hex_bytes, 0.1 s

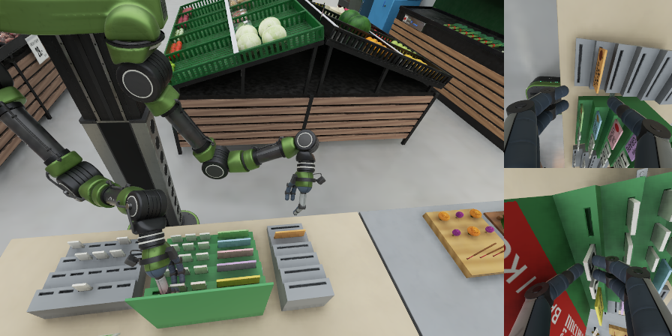R -167 681 210, 28 92 -26, -4 28 96, 12, tips 0 -15 145, 12 14 146, -12 14 146. L 190 713 506, -15 97 -19, 14 -17 -98, 56, tips 0 37 145, 12 -36 147, -12 -35 146. Base. Camera 1730, 4 72 69, 100 -5 0

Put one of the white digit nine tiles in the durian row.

856805796800800800DB880080C7F98008008008008008008008008008008008008E4800800800800800800800800800800800800
